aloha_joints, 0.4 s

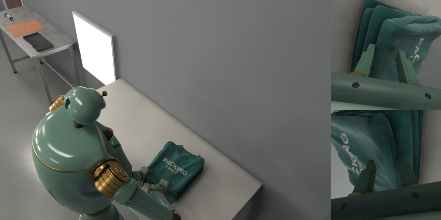R joints 39 42 -98 98 -2 -50 13, 393 -152 90, 64 26 -72, -68 -25 -69, 37. L joints 35 -2 -101 74 29 -108 61, 348 -27 92, 67 19 -72, 68 24 69, 37. Torso joints 529. Base. Camera -173 -771 1496, 46 57 -68, 80 -59 5
[0.616, -0.039, -1.761, 1.297, 0.504, -1.890, 1.073, 0.34, 0.680, 0.727, -1.707, 1.712, -0.036, -0.871, 0.220, 0.34, 0.529, 0.000, 0.000, 0.000]

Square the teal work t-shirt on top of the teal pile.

[0.571, -0.024, -1.725, 1.397, 0.541, -2.013, 1.132, 0.39, 0.659, 0.803, -1.693, 1.843, 0.029, -0.951, 0.231, 0.37, 0.528, 0.000, 0.000, 0.000]
